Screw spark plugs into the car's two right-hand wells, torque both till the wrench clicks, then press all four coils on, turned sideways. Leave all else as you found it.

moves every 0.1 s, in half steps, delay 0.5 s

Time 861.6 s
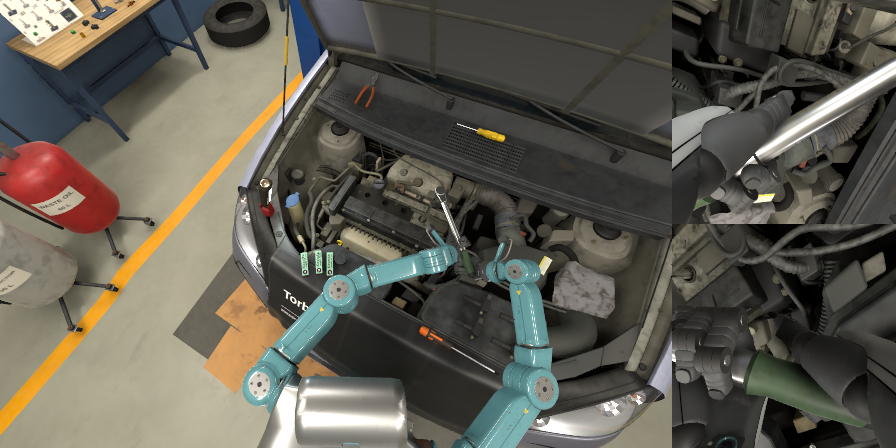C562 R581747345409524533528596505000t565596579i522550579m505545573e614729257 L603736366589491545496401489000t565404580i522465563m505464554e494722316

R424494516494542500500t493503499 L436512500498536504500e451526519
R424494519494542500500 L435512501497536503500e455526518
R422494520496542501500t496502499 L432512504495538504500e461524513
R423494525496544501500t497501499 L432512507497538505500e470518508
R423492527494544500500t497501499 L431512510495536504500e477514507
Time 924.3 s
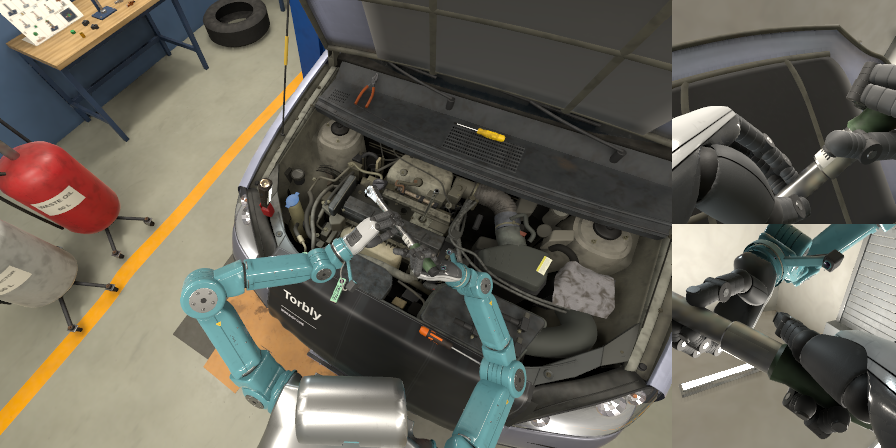C562 R544664329473415546409506458000t566596578i521536577m505533564e604745264 L534681347587533536477593470012t516467624i520440624m505440625e420670302

Rt500499500
Rt500501500
Rt500501500
hold
hold
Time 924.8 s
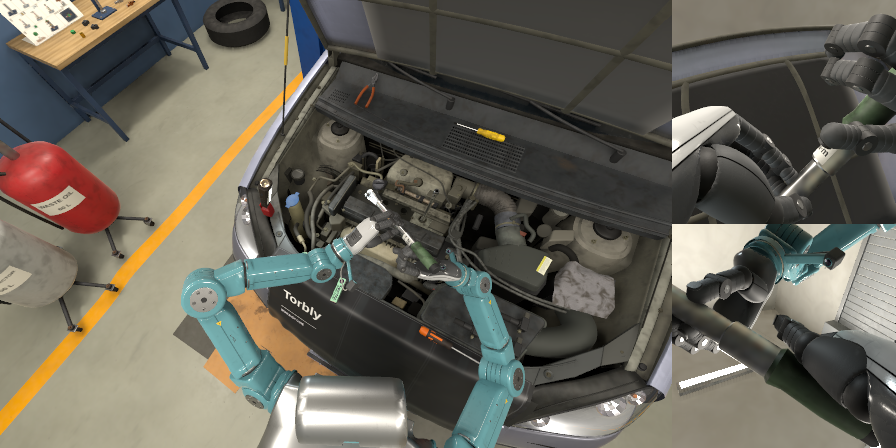C562 R544664329474415545410506458000t564596580i523579605m505585611e604745264 L534681347587533536477593470012t517467624i520440624m504441624e420671302

hold
R499500498
R496502495
R493504492
R494506490 Lt501461480
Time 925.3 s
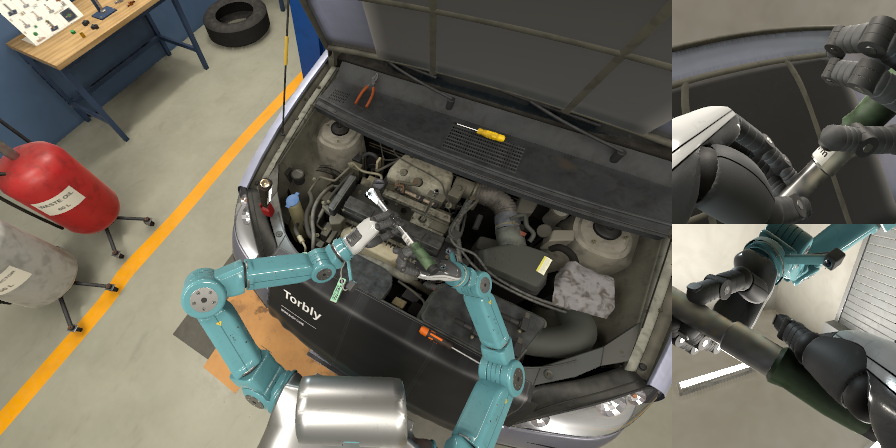C562 R544664329474415545410506458000t565596580i523580605m505584611e604745264 L534681347587533536477593470012t517467624i520440624m504441625e420671302

R496512490
R501518489
R507528483
R513542475 L499496498
R519548467
R527544458
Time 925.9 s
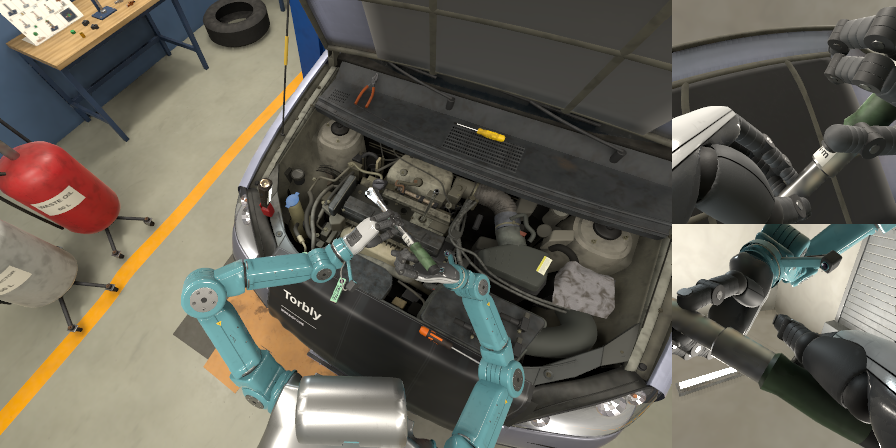C562 R543665327474415545410506458000t565596580i523580605m505584611e604746264 L534681347587533536477593470012t516467624i520440624m504441625e420671302

R535530448
R541514440
R541502443
R533496455
R520496474
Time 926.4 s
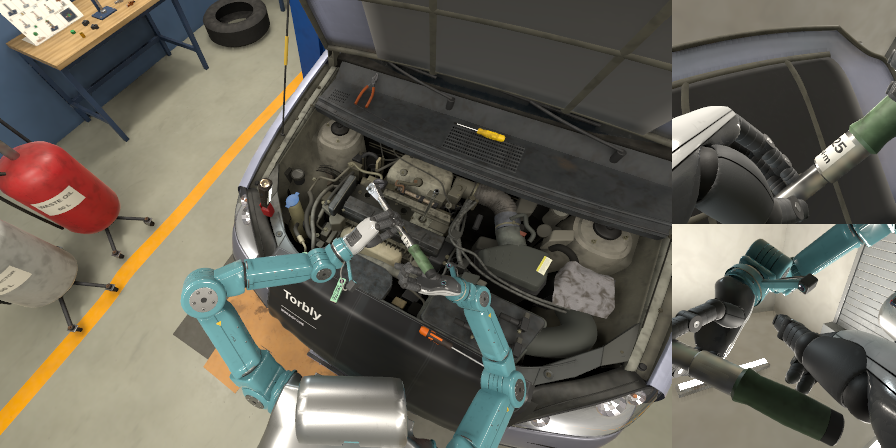C562 R546675321474415545410506458000t565596580i523580605m505584611e607754258 L534681347587533536477593470012t514467624i520441624m504440625e420671302

hold
R500500497
hold
hold
Lt505461480 B500500496
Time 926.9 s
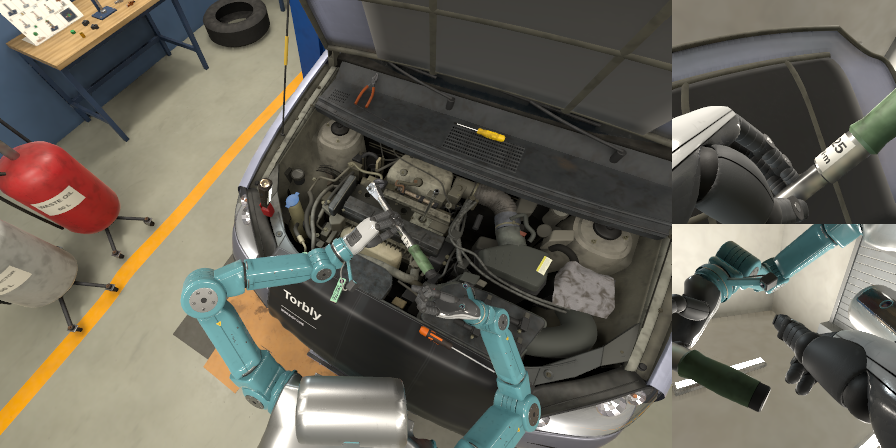C562 R556677308474415545409506458000t565596580i523580605m505584611e614758244 L534681347587533536477593470012t513467624i520441624m504440625e420671302

B500500487
B500500475
B500500462
B500500450
B500500441
B500500434
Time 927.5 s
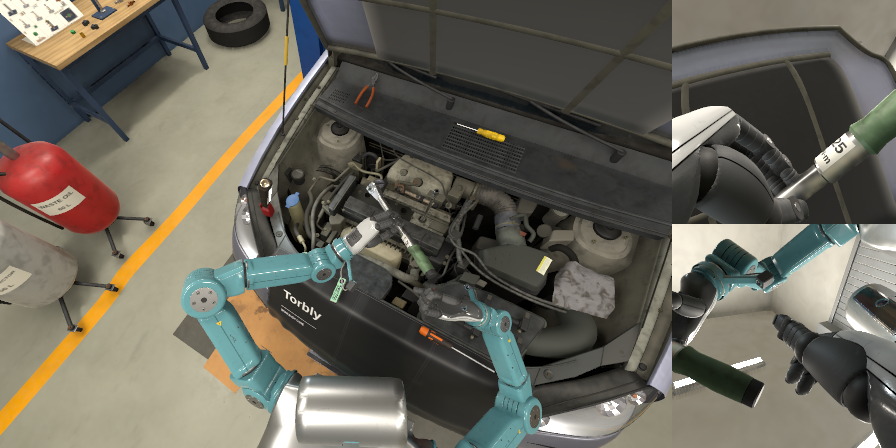C562 R556677308474415545409506458000t565596580i523580605m505584611e615759243 L534681347587533536477593470012t513467624i520441624m504440625e421671303

B500500428
B500500425
B500499426
B500499428
B500500433
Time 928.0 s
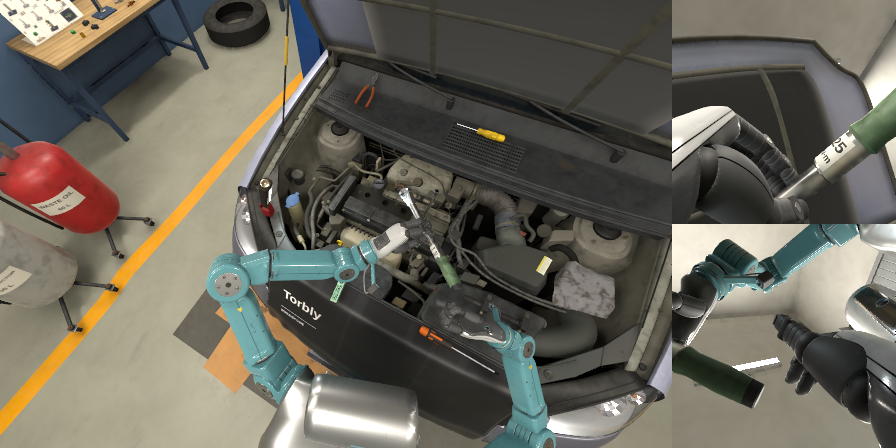C562 R571677296481415548404506473000t565596580i523580605m505584611e619759223 L555681338592533522473593474012t514467624i520441624m504440625e436671312

B500501440
Lt506461480i500522490 B500500449
B500500459
B500500472
B500500485
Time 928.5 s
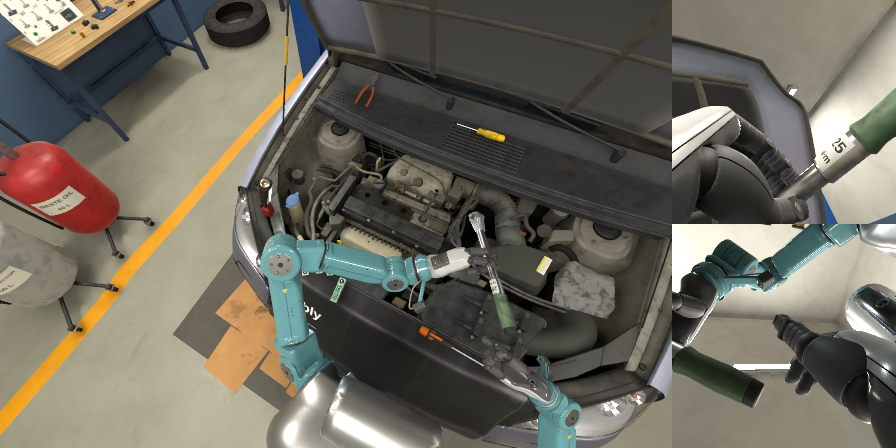C562 R592677271495415552400506500000t565596580i523580605m505584611e617759187 L588681315594533496467593483012t514467624i520441624m504440625e466671323

hold
hold
hold
hold
hold
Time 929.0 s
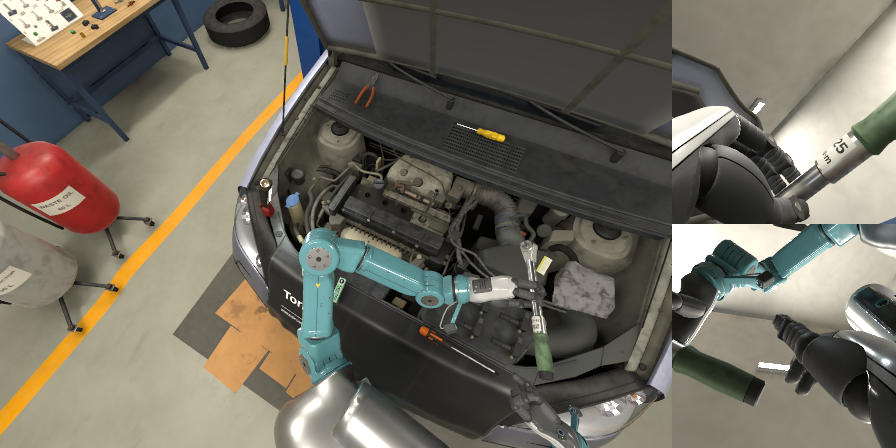C562 R601677252504415552402506518000t565596580i523580605m505584611e611759165 L605681296592533479464593489012t514467624i522441624m504439625e487671326

L496508511497500503500
L493518525494502505500t507461479i498521490
L486532547488504511500
L480544562485504516500
L477552574483504517500i504523489
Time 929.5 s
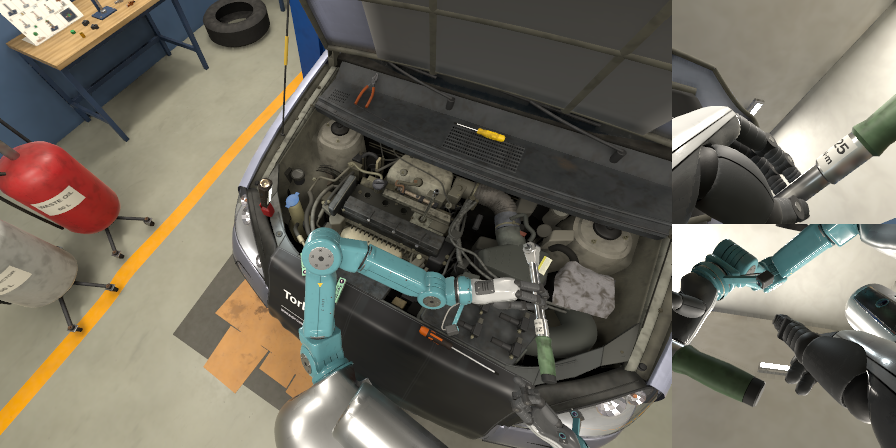C562 R601677251505415552402506519000t565596580i523580605m505584611e611759164 L606681296592533478464593489012t514467624i522441624m504440625e488671326

L476554576482504519500
L476554579480504517500
L478554578480506517500
L480550571483506517500
L482546564485504516500t503461479
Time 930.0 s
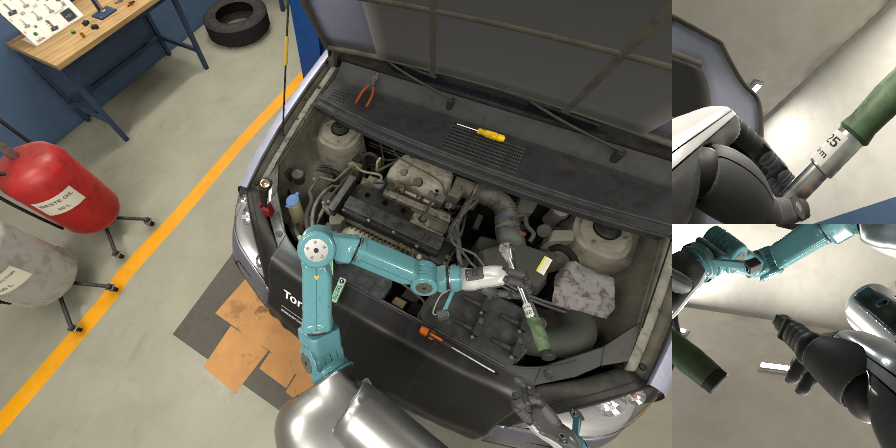C562 R601677251505415552402506519000t565596580i523580605m505584611e611759164 L603690306588539473455588482011t516467624i516441624m504442624e483677333

L477542562486500515500
L470546569487496519500
L461544571490490522500
L454540566496484522500
L449534560501478523500
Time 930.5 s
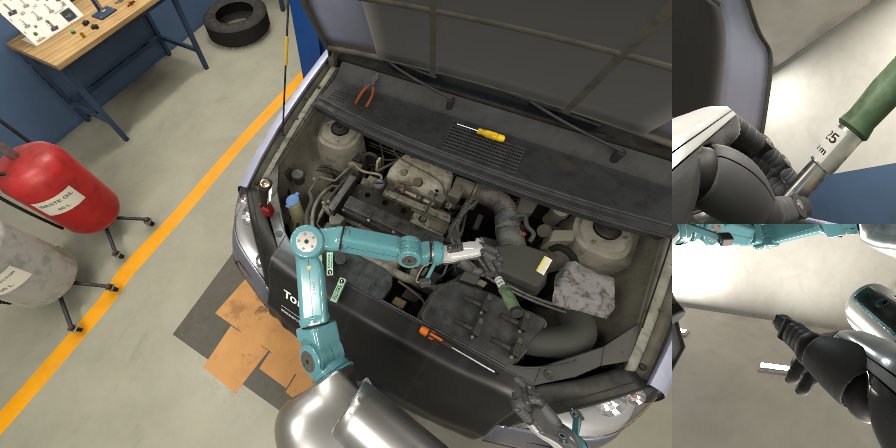C562 R601677251505415552402506519000t565596580i523580605m505584611e611759164 L597705326579547462441575471011t517467624i519440624m504442624e474698345

L445536562502474527500
L443538563504472529500
L443540563504470529500t503461480
L443538563504470529500
L443538563504472529500
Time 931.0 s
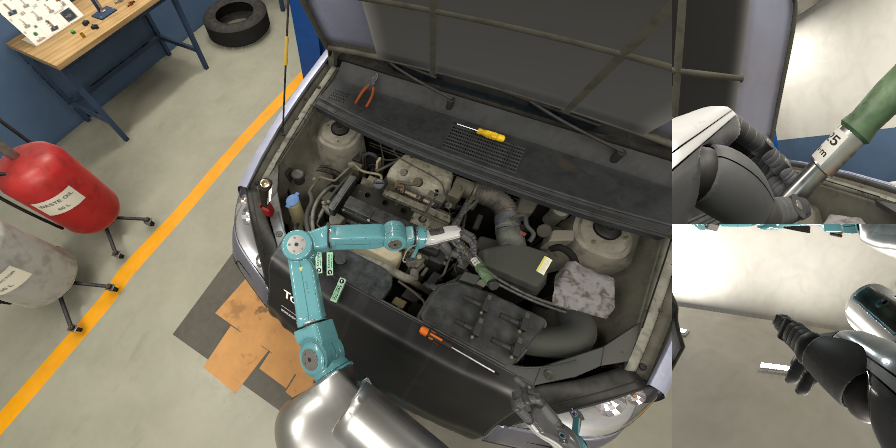C562 R601677251505415552402506519000t565596580i523580605m505584611e611759164 L587718343573558464431560459011t516467624i519440624m504441625e465713348

L443538563505474530500
L446538563505472530500
L446538563505472530500
L446540563504472529500
L446538563504472529500
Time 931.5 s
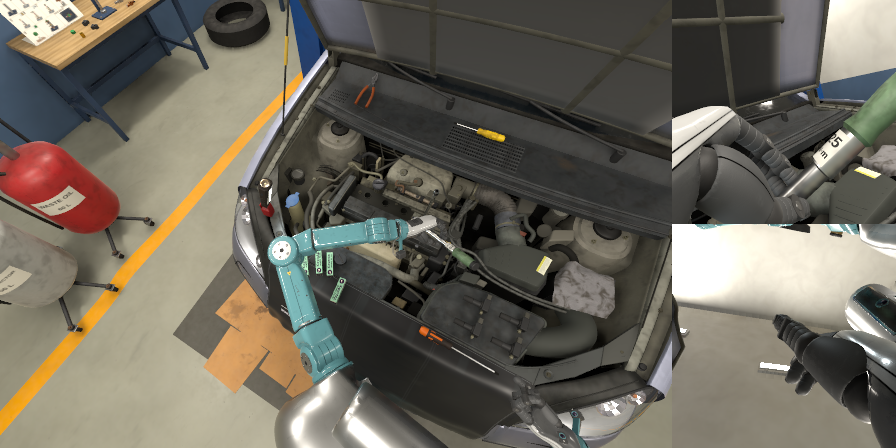C562 R601677251505415552402506519000t565596580i523580605m505584611e611759164 L572730361562577483431544442011t515467624i519440624m504440625e455717345

L445538564505472530500
L446540563505474530500
L446540563505472530500
L449540563505474527500
L456540559504476526500
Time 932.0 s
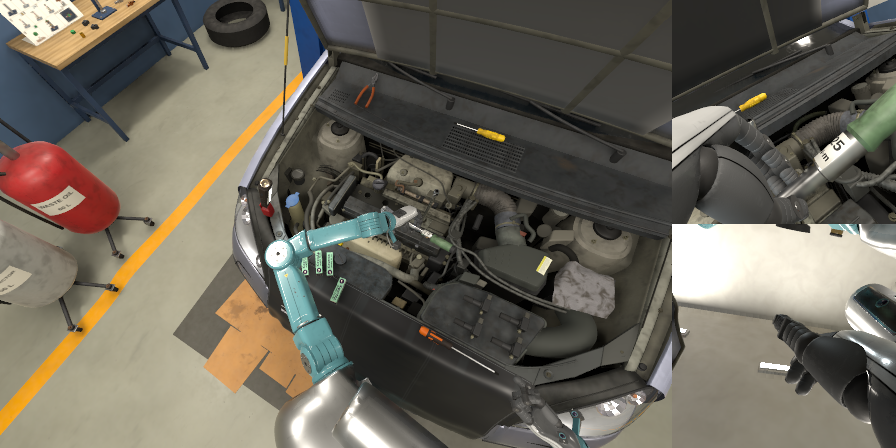C562 R601677251505415552402506519000t565596580i523580605m505584611e611759164 L557743379542591499438528426012t514467624i519440625m504440625e452722344

L468540555503480521500e522476507
L487538549503488513500e528480508
L500540543502494506500
L509540537
L513538533
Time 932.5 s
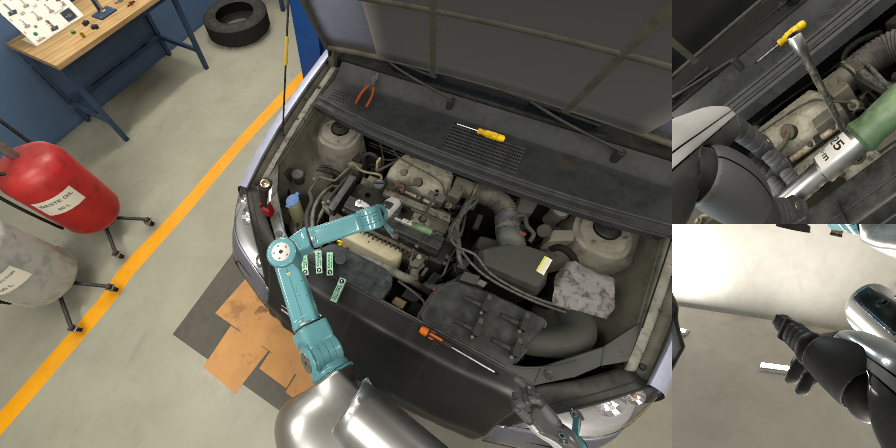C562 R601677251505415552402506519000t565596580i523580605m505584611e611759164 L542755397516598510452517414012t514467624i519440625m504440625e453720344

L515536532
L512532529
L508522522
L505510512
L503500503
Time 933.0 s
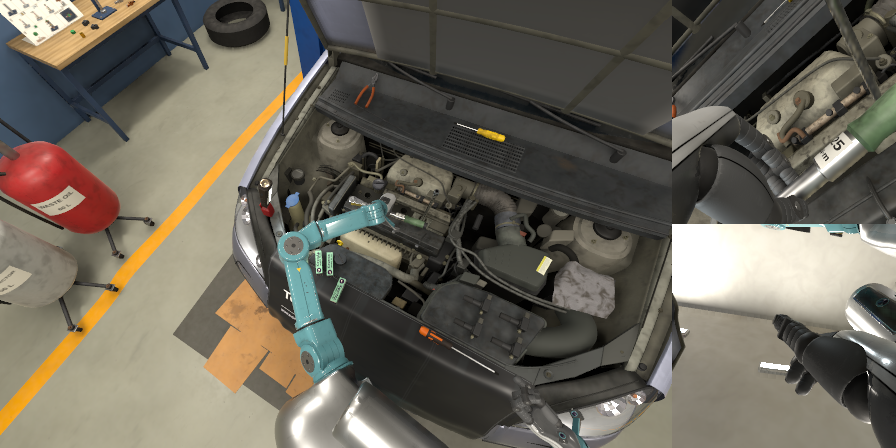C562 R601677251505415552402506519000t565596580i523580605m505584611e611759164 L539767409506599512459514410012t514467624i519440625m504440625e461714346

hold
L500494500
hold
hold
hold
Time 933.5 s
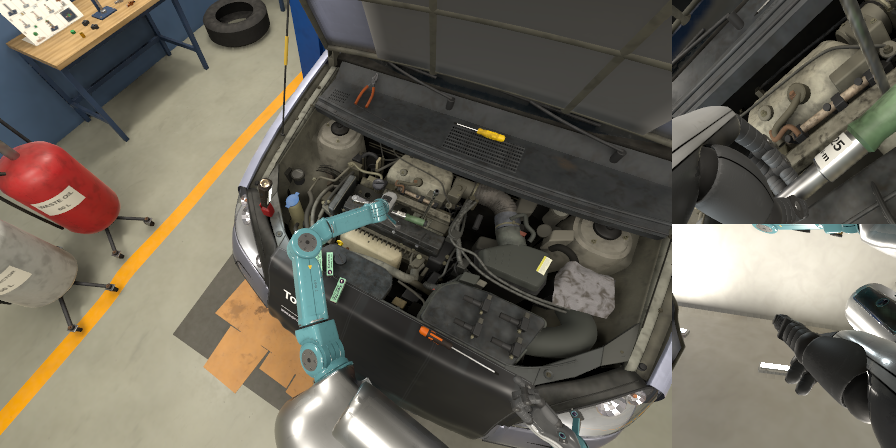C562 R601677251505415552402506519000t565596580i523580605m505584611e611759164 L542775415507599512459514410012t514467624i519440625m504440625e469712348

hold
L499494498
L497490500
hold
hold
hold
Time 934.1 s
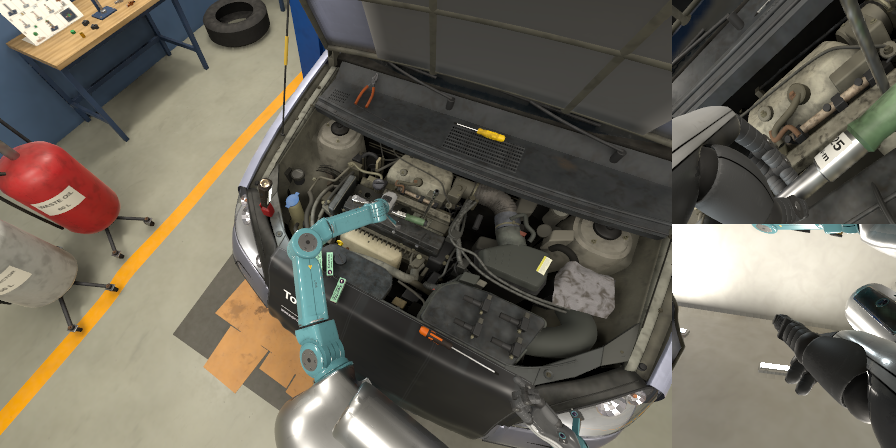C562 R601677251505415552402506519000t565596580i523580605m505584611e611759164 L542775415507599512458514410012t514467624i519440625m504440625e469712348

L503500500500502500500
L504508502500504500500
L505520506499506498500
L507528508497508497500t506462480
L508530509499508496500
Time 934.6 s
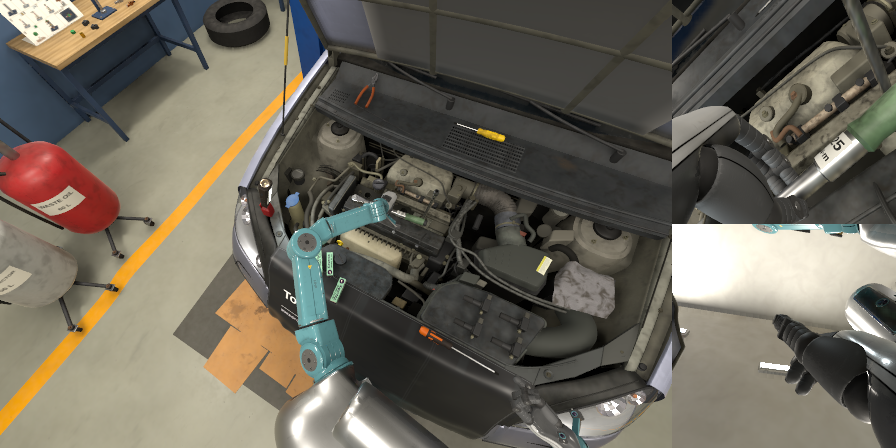C562 R601677251505415552402506519000t565596580i523580605m505584611e611759164 L541774415507599512459514410012t514467624i519440625m504440625e468712348

L508526506500506497500
L505522503
L503516503500502500500
L500510503
L500504500
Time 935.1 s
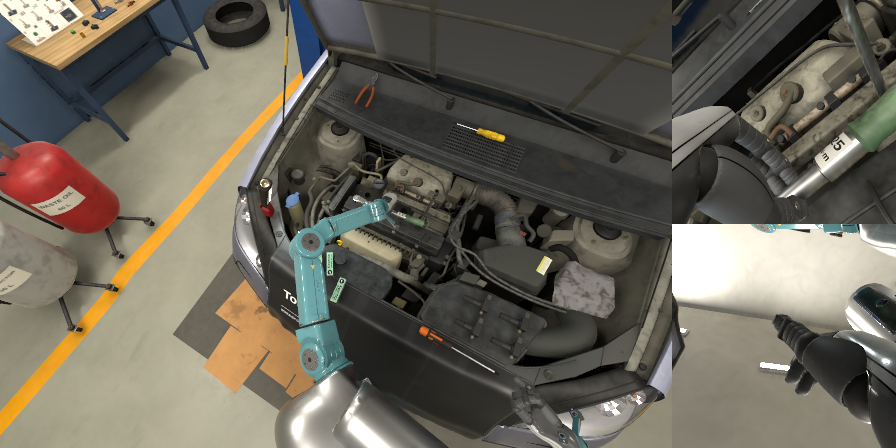C562 R601677251505415552402506519000t565596580i523580605m505584611e611759164 L543779416508599511455513412012t514467624i519440625m504440625e471713349

hold
L500496497
L499496498
hold
hold
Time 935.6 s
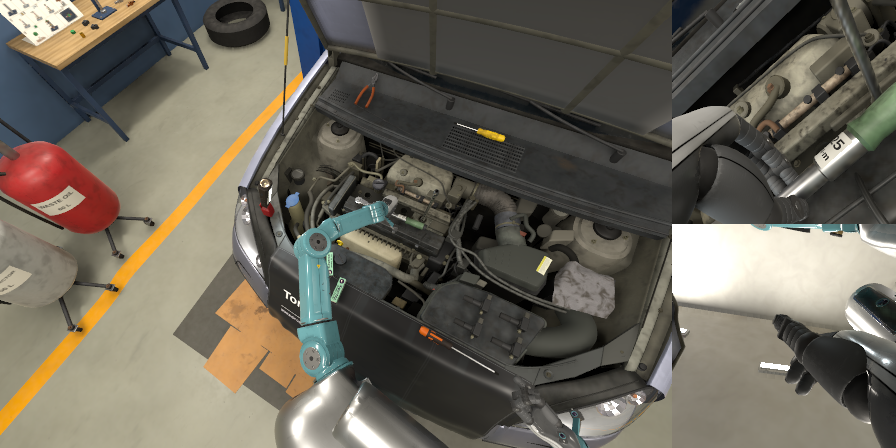C562 R601677251505415552402506519000t565596580i523580605m505584611e611759164 L544786418509599510452513413012t514467624i519440625m504440625e474715349

L500498500
L502500499
L502502499
L500502497
L499502498
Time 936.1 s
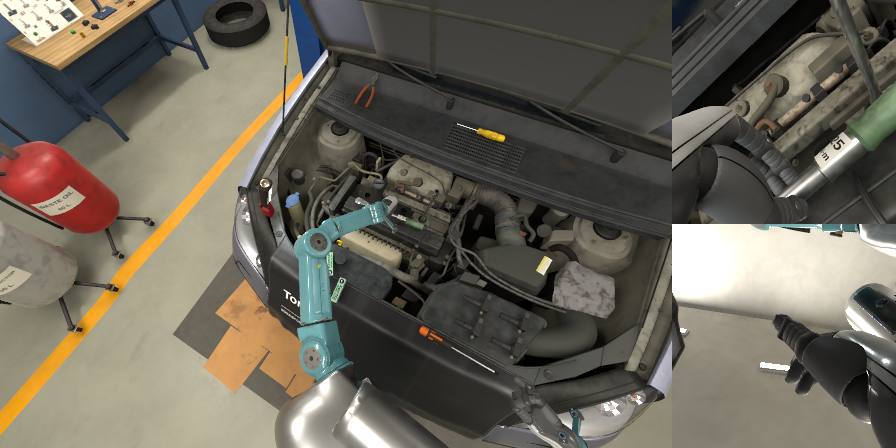C562 R601677251505415552402506519000t565596580i523580605m505584611e611759164 L544786418510599510452514413012t514467624i519440625m504440625e475715349

L499502498
L500502500
L500504500
hold
hold
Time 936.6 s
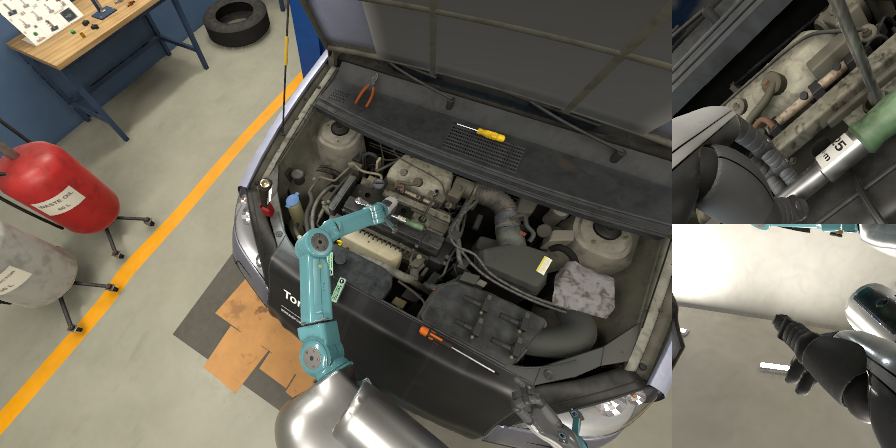C562 R601677251505415552402506519000t565596580i523580605m505584611e611759164 L544788418509599510452514413012t514467624i519440625m504440625e475715349

Lt503479492i501512495m500506497
L500500500t500501500i500501500m500501500
L500498500i500499500m500499500
L500496500t500501500i499498500m500498500
Lt500500499i500497500m500497500
L500496500t500501499i500497500m500497500
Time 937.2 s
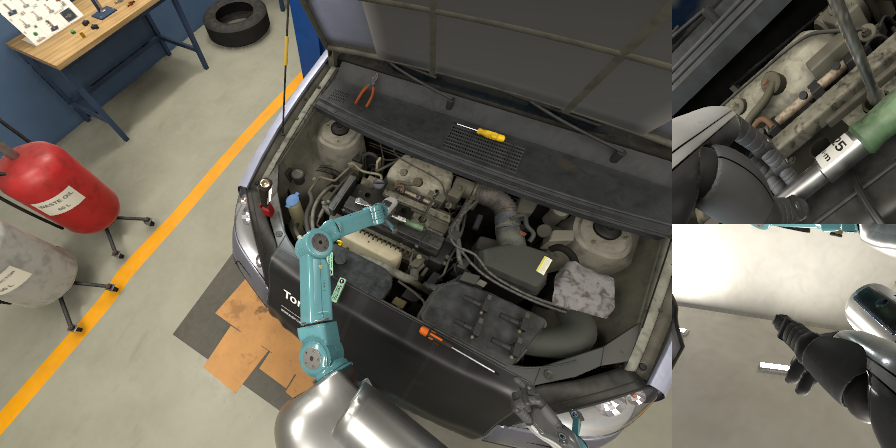C562 R601677251505415552402506519000t565596580i523580605m505584611e611759164 L544788418510599511452514413012t514467624i519440624m504440625e476715350

L499490498t500508499i500491500m500492500
L497480497t501510500i501491500m500491500
L496464495t501507501
L498452494500498497500t501502501i501497501
L503450495496492490500
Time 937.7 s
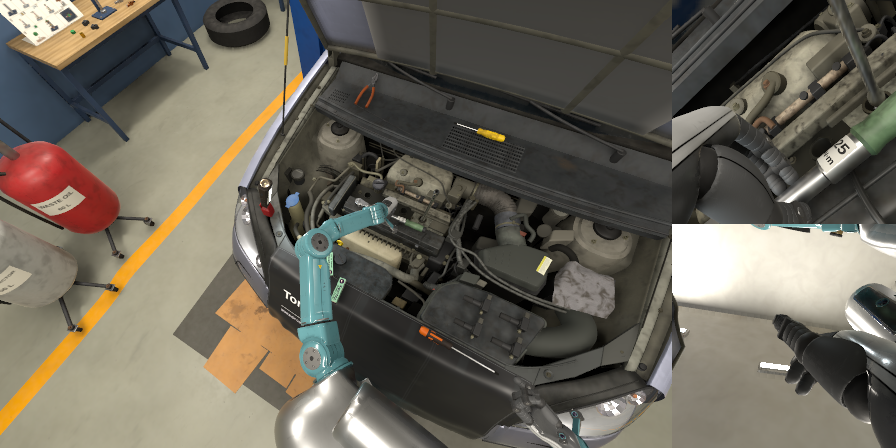C562 R601677251505415552402506519000t565596580i523580605m505584611e611759164 L544788418510599510452514413018t514471624i519438625m504438625e475715350

L512458492494486481500
L523472493492476473500
L532482494491470463500
L536488492490466458500
L537490491489466457500
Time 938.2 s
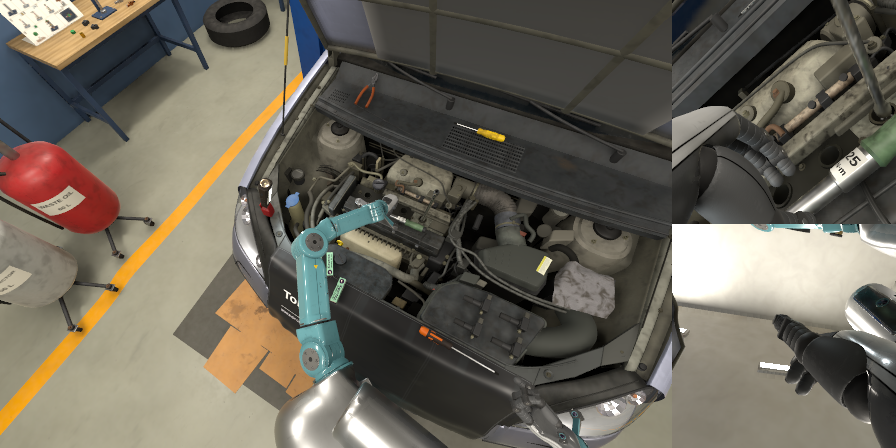C562 R601677251505415552402506519000t565596580i523580605m505584611e611759164 L544781417510599511453514413036t515479624i520428625m504428625e472714349

L537492491489466457500
L537492491489466457500
L537492491489464457500
L539492490489464457500
L539496490490468458500
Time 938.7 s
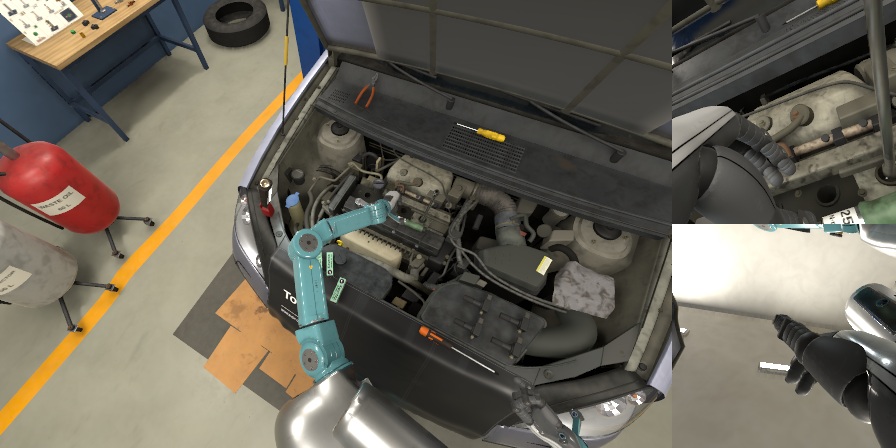C562 R601677251505415552402506519000t565596580i523580605m505584611e611759164 L551773415535593509477517404036t515479624i521428626m504428625e469714348

L536500492492472464500
L532512494493480474500
L527518495495488486500
L517518498499494493500
L510514499500498497500
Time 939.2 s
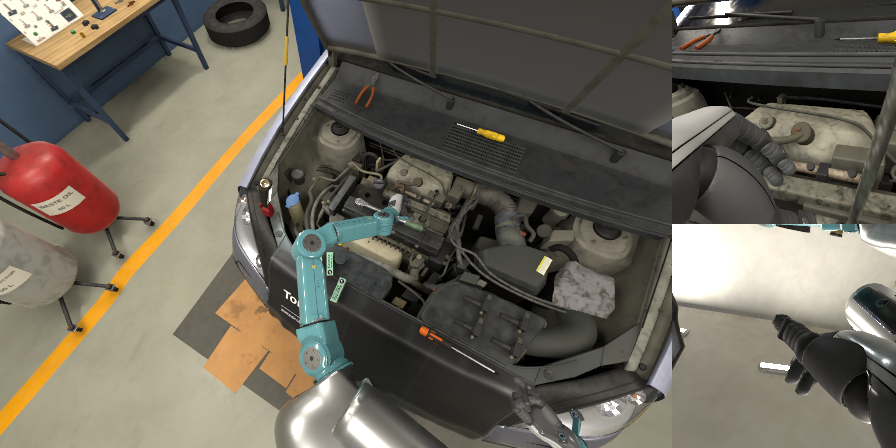C562 R601677251505415552402506519000t565596580i523580605m505584611e611759164 L562770413564575516514509401036t515479624i521428626m504428625e472717349

L503510500
hold
hold
hold
hold
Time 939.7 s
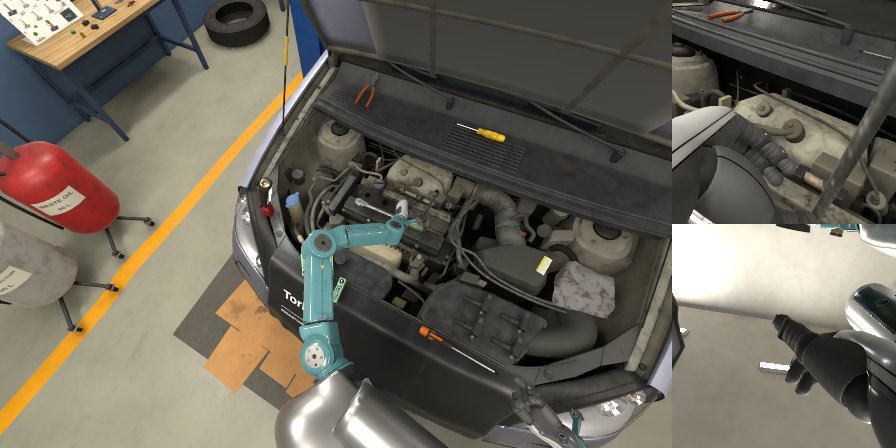C562 R601677251505415552402506519000t565596580i523580605m505584611e611759164 L570772412575562524531500405036t515479624i521428626m504428625e479719350

hold
L500504500
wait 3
L504504502
L508506503
L514510507
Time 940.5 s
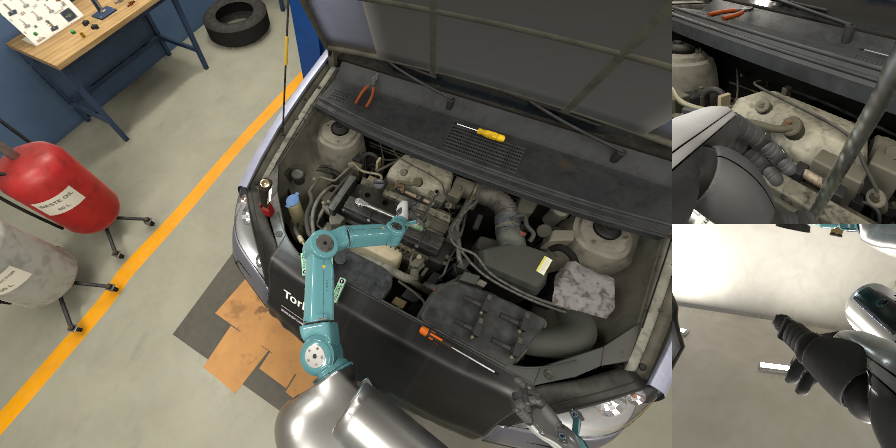C562 R601677251505415552402506519000t565596580i523580605m505584611e611759164 L570774412575562524531500405036t515479624i521428626m504428625e480720350

L518514511
L521518511
L522518510
L522518510
L519514510
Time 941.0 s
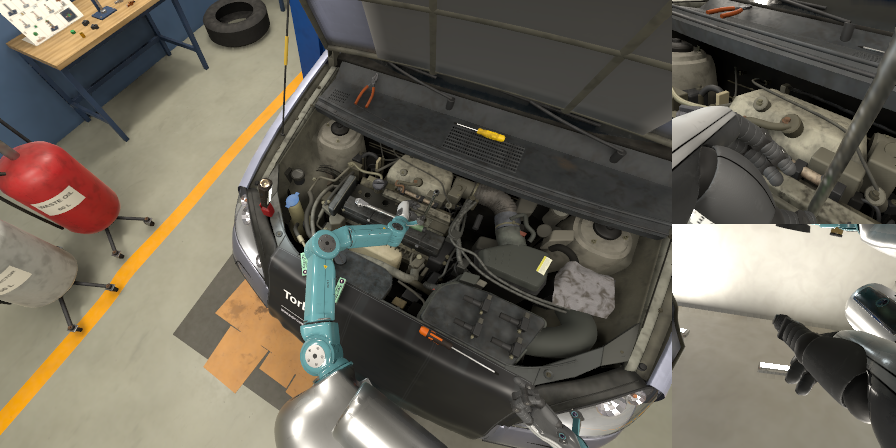C562 R601677251505415552402506519000t565596580i523580605m505584611e611759164 L572775412575562524531500405036t515479624i521428626m504428625e481720350

L514512507
L511506504
L505504503
hold
hold
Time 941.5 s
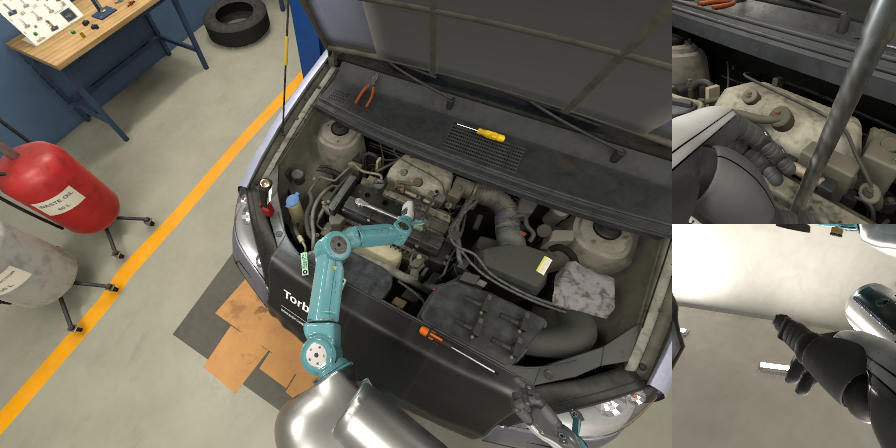C562 R601677251505415552402506519000t565596580i523580605m505584611e611759164 L577780415575562524531500405036t515479624i521428626m504428625e489722350

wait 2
Lt500494500i501506500m500504500
hold
Lt500495500i500506500m500504501
Lt500495500i500506500m500504501
Lt500496500i500506500m500505500
Lt500496500i500506500m500506500
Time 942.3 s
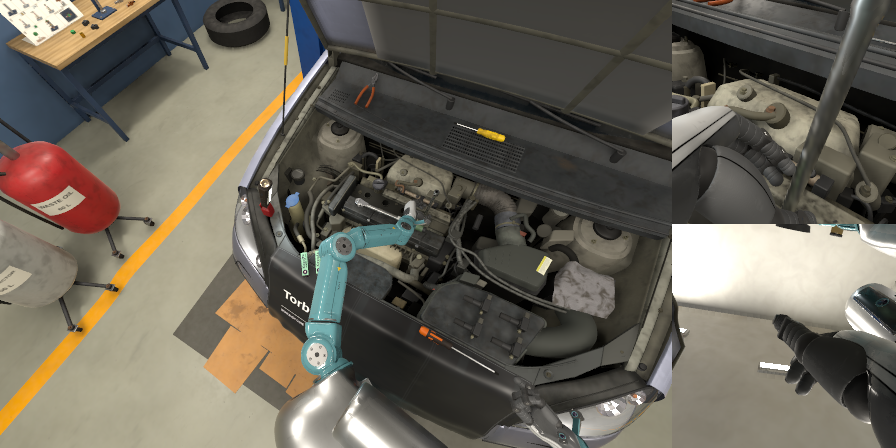C562 R601677251505415552402506519000t565596580i523580605m505584611e611759164 L579781416575562524531500405036t515479624i521428626m504428625e493723350

Lt500496500i500506500m500506500
Lt500495500i500506500m500506500
Lt500495500i500507500m500506500
Lt500497500i500507500m500506500
Lt500499499i500504499m500501499
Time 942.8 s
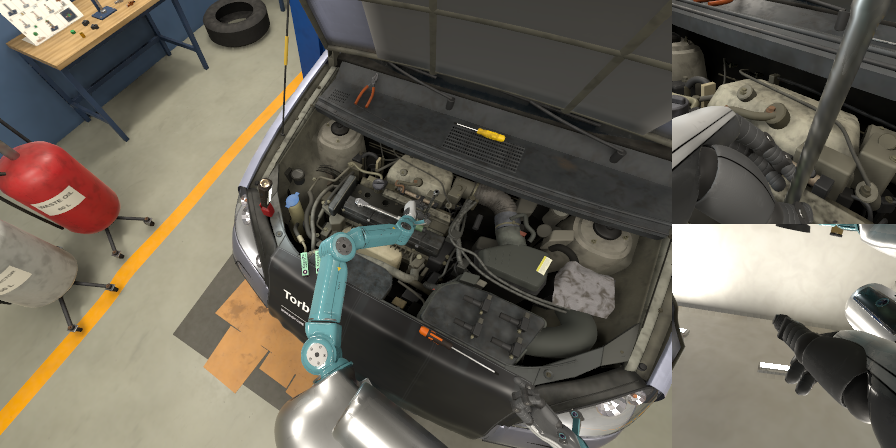C562 R601677251505415552402506519000t565596580i523580605m505584611e611759164 L579781416575562524531500405020t515471624i521437626m504434626e493723350

Lt501489496i499507496m501504497
Lt502477491i499512494m501506496
Lt503471488i498515492m501509496
Lt502476490i499512494
Lt502476490m500510496
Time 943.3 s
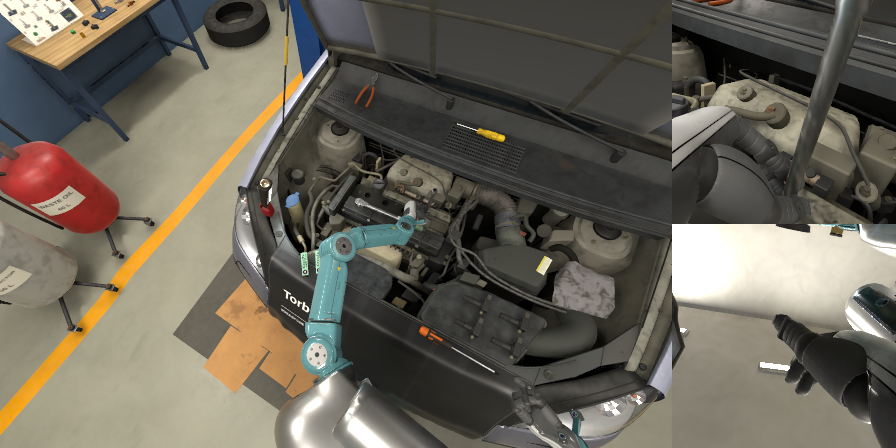C562 R601677251505415552402506519000t565596580i523580605m505584611e611759164 L579781416575562524531500405007t516467625i521447626m504442626e493723350

Lt502475489m500511495
hold
hold
L496496501
L496492501
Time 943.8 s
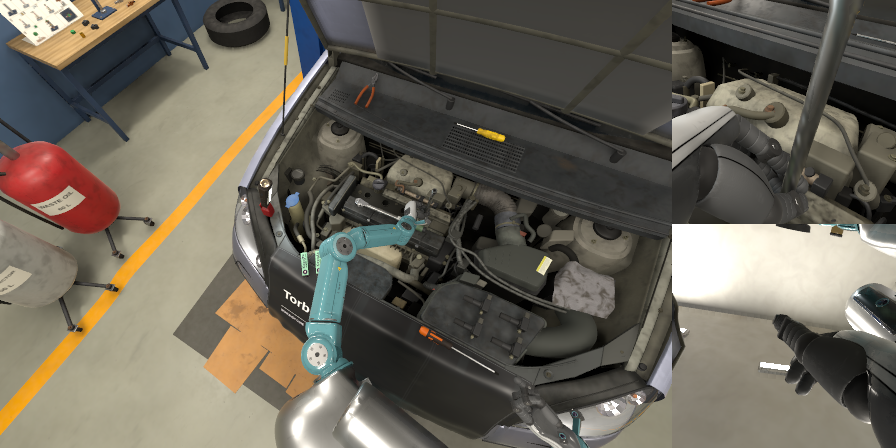C562 R601677251505415552402506519000t565596580i523580605m505584611e611759164 L579781416575562524531500405000t516463623i524453623m505443625e493723350

L496486501
L496480501
L496472501t504475489
L493466501t505475489m501512494
L490460501t505476489i496508496m501514493e489474499
L487452503i495509496e486470499
L487442503e477472498
L486438502t506477490i495509496m500512494
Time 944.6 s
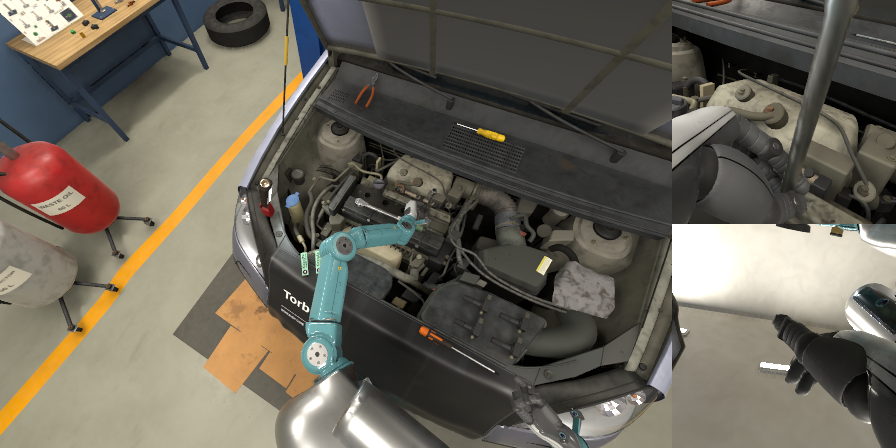C562 R601677251505415552402506519000t565596580i523580605m505584611e611759164 L580780416575562524531500405000t515462623i524454622m504442625e493722350

L486434502t506477489i495510495
L486434502t507477489
L484434503t508476489
L484434503t506476489
L486436505
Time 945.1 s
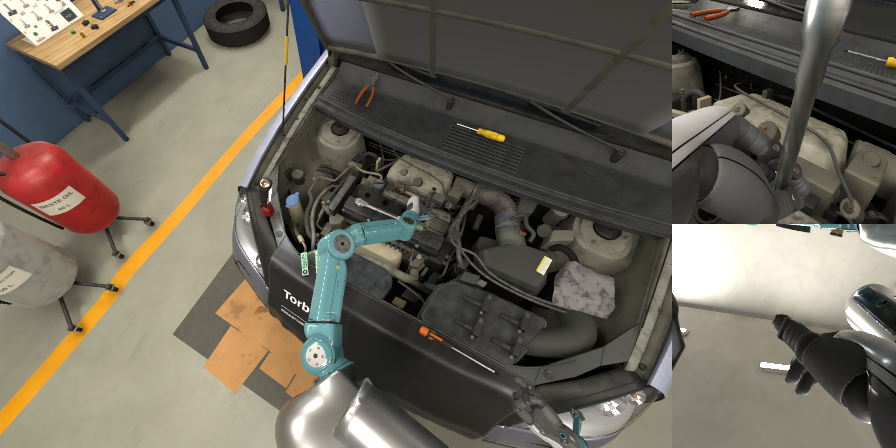C562 R601677251505415552402506519000t565596580i523580605m505584611e611759164 L581770415575562524530500405000t515459623i524456622m505445625e491717349

L486440502i499511495
L486450502
L486464502i498511495
Lt505477489i496511494
L484482503m501510495
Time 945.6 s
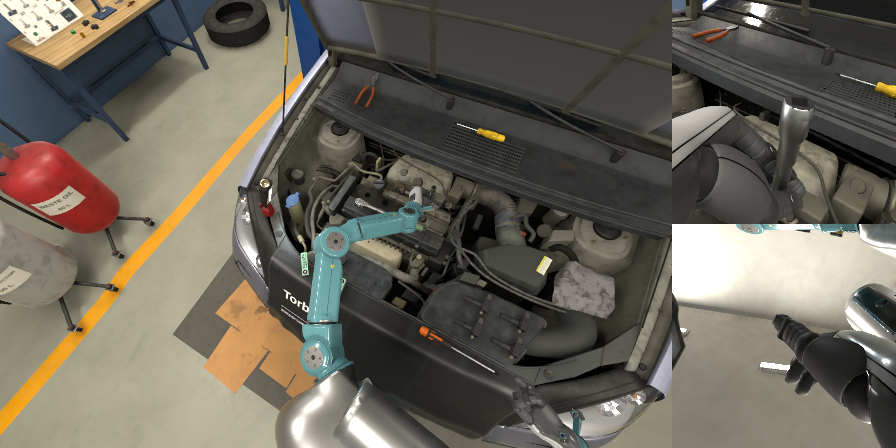C562 R601677251505415552402506519000t565596580i523580605m505584611e611759164 L581755415575562524530500405000t512459623i520454623m503447624e488710349

Li498511494m501509495
Lt508477489i500511495
hold
hold
L489490502
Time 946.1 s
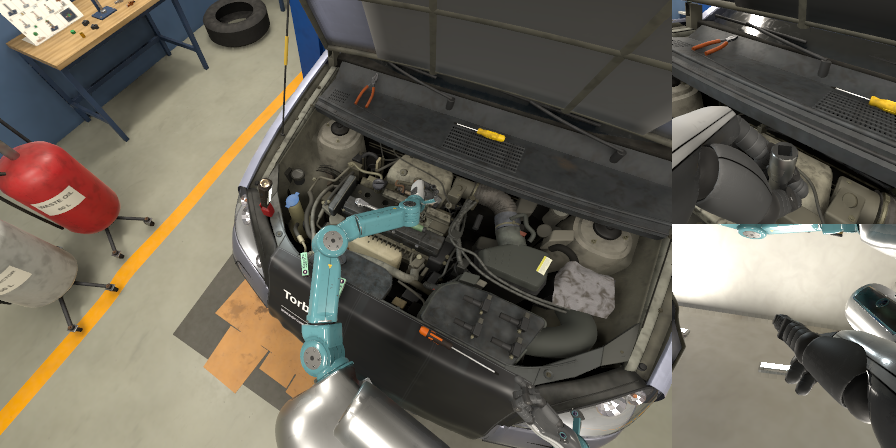C562 R601678251505415552402506519000t565596580i523580605m505584611e611759164 L581747416575562524530500405000t512457622i521455624m504448624e487707348

L494490502
L498492504t508476489m501508496
L501492504m501507497
L501492502
hold
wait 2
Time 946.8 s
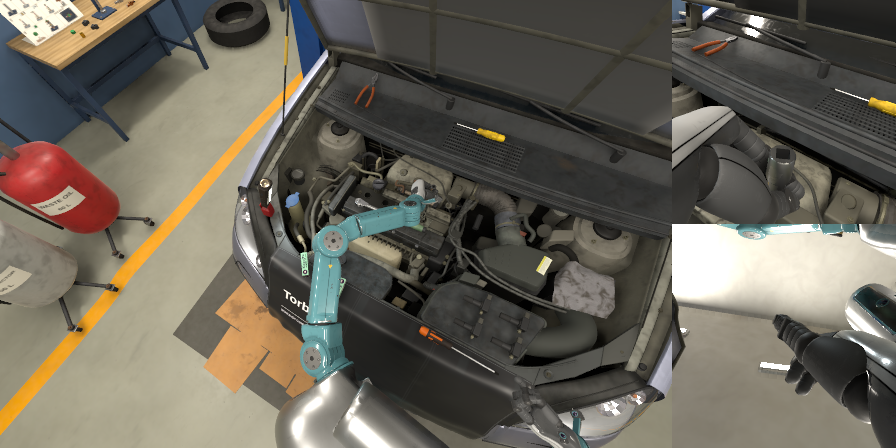C562 R601677251505415552402506519000t565596580i523580605m505584611e611759164 L581746416575562524531500405000t510457622i519453624m503449624e488707348

hold
hold
hold
L499494498t510468482i500519490m501510494
L497488497t510466480i500520489m502511494
L497484497t510466480i499521489
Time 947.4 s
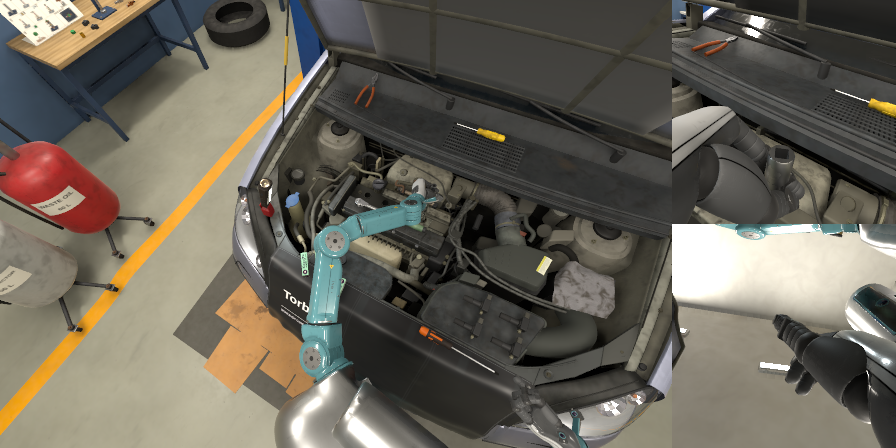C562 R601677251505415552402506519000t565596580i523580605m505584611e611759164 L582746416575562524531499405000t510457622i518453624m503449624e489707348

L496480498i498520489m501511494
L496480498t509465479
L497484500i497521488
L497480500m501511493
L497478497
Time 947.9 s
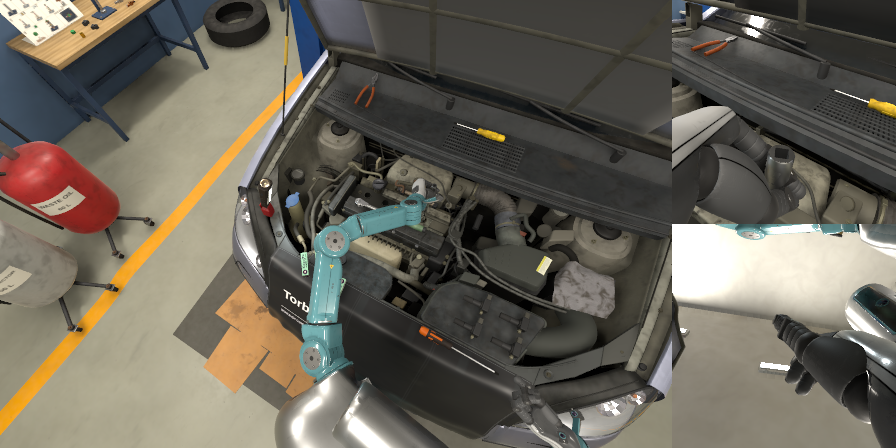C562 R601677251505415552402506519000t565596580i523580605m505584611e611759164 L582745416575562524531499405000t511456622i520454624m504449624e489706348

L496484498
L496484498i497519489
L496484498
L499484498
L500490500
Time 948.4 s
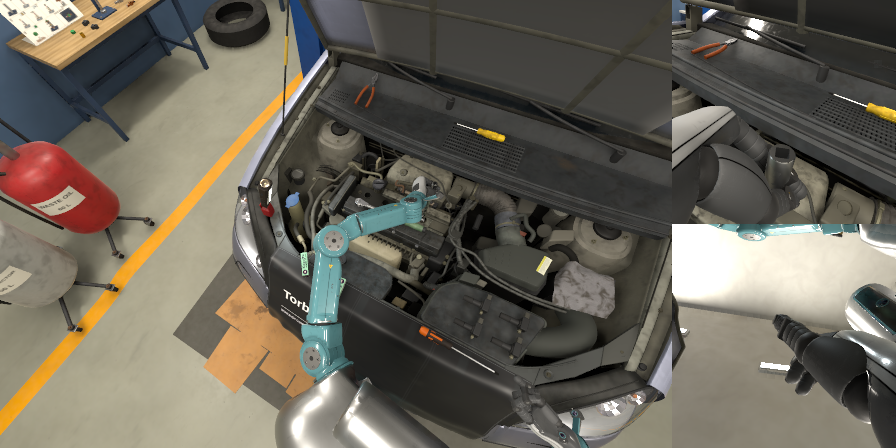C562 R601677251505415552402506519000t565596580i523580605m505584611e611759164 L582742416576561524531499405000t511456622i521455624m503450624e489705347

hold
L497500500
hold
hold
hold
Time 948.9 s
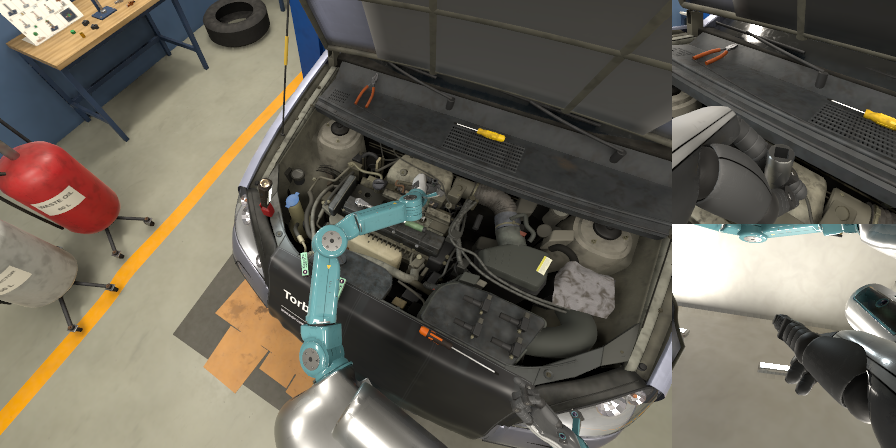C562 R601677251505415552402506519000t565596580i523580605m505584611e611759164 L581738416576561524531499405000t511455622i521455623m502450624e488704347

L500494500500500500500t510465479i497518490m503511493
L500488500499500498500
L500476500499500496500
L499468498498500494500m502511494
L499464498496500493500
L502460499496500493500
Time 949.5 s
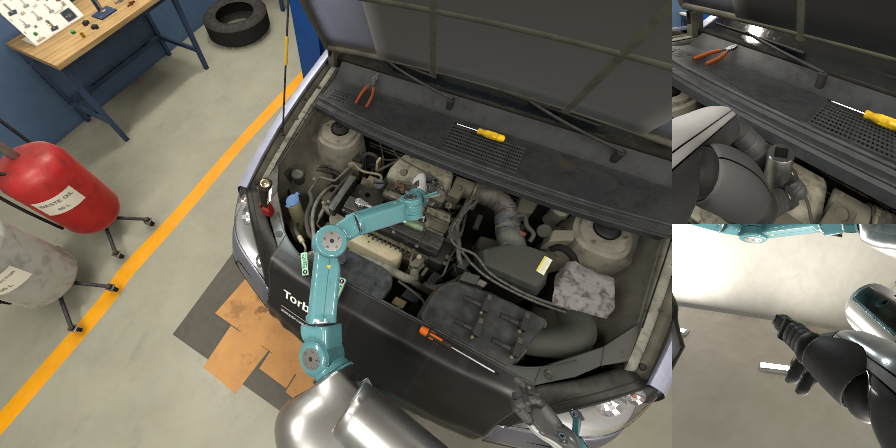C562 R601677251505415552402506519000t565596580i523580605m505584611e611759164 L581737416575561524531499405000t511455622i521455623m502450624e488704347

L502454499498500494500i497520489
L502446499
L499440498
L499440498
L502438499t510467479m503512493
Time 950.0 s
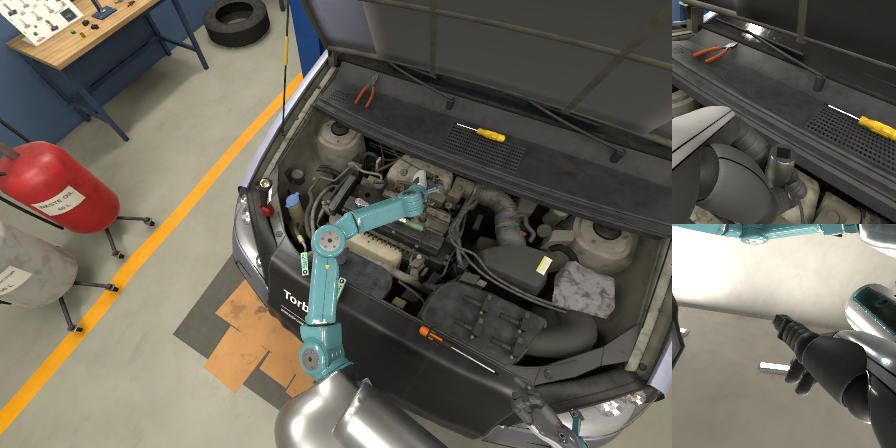C562 R601677251505415552402506519000t565596580i523580605m505584611e611759164 L581732416579558522531494405000t512454621i521455624m503450624e487703347

L502440499i497520488m503513492
L500440500m503512493
L500446500t510467479i497519489
L500458500
L500472497
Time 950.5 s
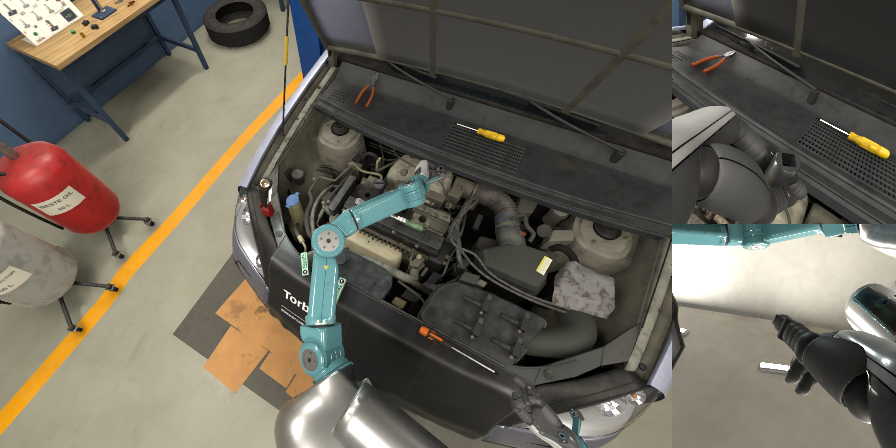C562 R601677251505415552402506519000t565596580i523580605m505584611e611759164 L581718416580556521531492405000t511453621i521455624m502450624e488698345

L499486498
hold
hold
hold
hold
